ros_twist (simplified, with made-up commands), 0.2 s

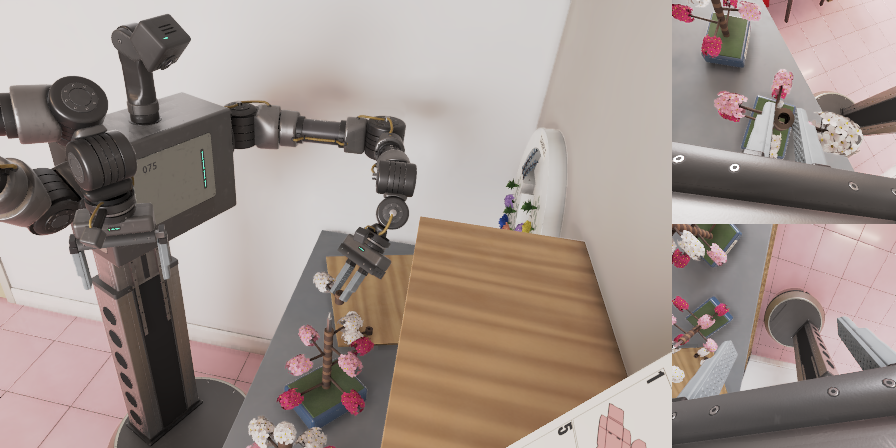R 362 -282 540, 0 0 -100, -60 -80 0, 110. L 524 106 337, -15 -66 -74, -98 22 0, 21. Base. Camera 1014 -626 1086, -48 69 -54, 80 60 5

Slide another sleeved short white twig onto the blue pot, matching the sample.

right_twist: {linear: {x: 0.000, y: 0.000, z: 0.000}, angular: {x: 0.00, y: 0.00, z: 0.00}}
right_gripper: {position: 0.110}
left_twist: {linear: {x: -0.003, y: -0.025, z: -0.003}, angular: {x: 0.00, y: 0.00, z: 0.00}}
left_gripper: {position: 0.017}
cmd_vel: {linear: {x: 0.000, y: 0.000}, angular: {z: 0.00}}
